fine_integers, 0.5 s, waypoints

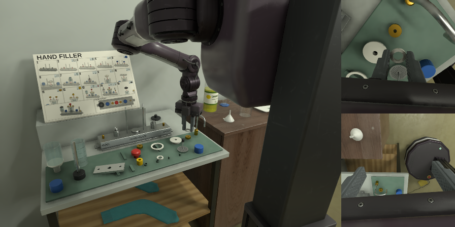R 420 -332 362, -1 0 -100, -96 -26 1, 110. L 441 25 80, 0 0 -100, -68 -73 0, 26. Camera -404 382 531, 88 -28 -39, -31 -95 1
42020,-33229,36238,24951,-19072,-135,11000,44062,2537,7980,29229,-11500,-58,2612

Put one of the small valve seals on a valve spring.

41983,-33252,36232,24951,-19068,-129,11000,52438,10772,9961,29244,-11498,-36,2025
